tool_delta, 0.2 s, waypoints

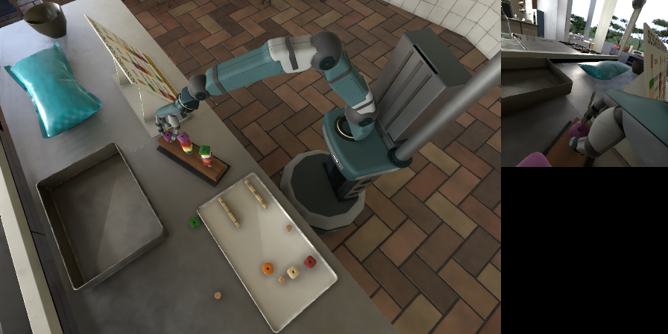R -301 727 488, -19 90 -40, -91 0 42, 18, tips 15 23 124, 15 68 126, 7 45 63. Camera 810, -1 90 44, 100 1 0

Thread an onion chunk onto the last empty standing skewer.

R500500500500500500504t500496500i500504500m500500500
